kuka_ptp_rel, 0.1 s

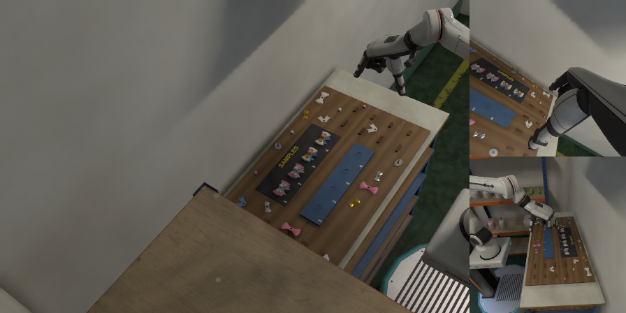R joints 21 -13 105 -1 63 -44, 540 -115 1172, 0 0 -100, 100 0 0, 97, tips 21 -16 175, 22 143 178, 9 62 105, -14 57 93, -30 56 85. Torso joints 467. Base. Camera 72 996 2332, 45 -42 -79, -78 -62 -12

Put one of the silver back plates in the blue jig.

PTP_REL {A1 -1.19, A2 -0.26, A3 0.66, A4 -0.47, A5 -0.83, A6 1.57}
GRIP(85.6)
SET_thumb({thumb_x 0.0, thumb_y 6.0, thumb_z 0.0})
SET_index({index_x 0.0, index_y -5.0, index_z 0.0})
